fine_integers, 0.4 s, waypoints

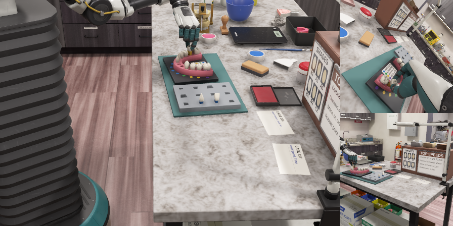R 550 -293 76, -7 -7 -99, -11 -99 8, 5, tips 15 33 124, 16 61 125, 7 45 63, -10 43 56, -22 42 51. Base. Camera -281 -1456 706, 46 71 -54, 84 -54 1
54985,-29314,7645,30581,-1676,-983,500,1542,3282,12398,1643,6097,12516,678,4468,6314,-1047,4318,5607,-2212,4176,5109,0,0,0

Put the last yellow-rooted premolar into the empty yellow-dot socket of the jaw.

54971,-29269,5557,30581,-1797,-991,0,1944,6512,10987,2163,3050,11013,674,4476,6315,-1044,4315,5557,-2191,4172,5168,-3,-6,-2
